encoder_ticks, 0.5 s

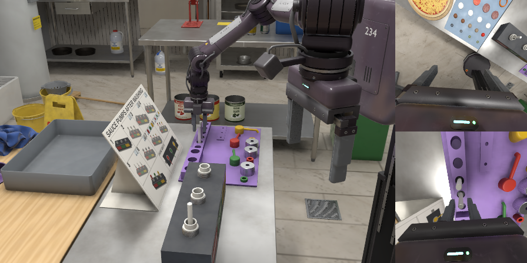R joints 85 82 -126 71 -50 12 20, 339 -617 886, 0 0 -100, -90 44 0, 28. L joints -19 139 27 99 -81 45 123, 456 342 1297, 0 0 -100, 0 -100 0, 110. Torso joints 861. Base. Camera 774 817 1601, -26 -86 -44, -96 29 -2
3017,2980,609,2857,1479,2181,2275,28,1836,3634,2358,3172,1129,2564,3448,110,861,0,0,2048

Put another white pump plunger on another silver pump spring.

3025,2987,613,2862,1467,2176,2270,0,1836,3634,2357,3172,1130,2563,3448,110,861,0,0,2048
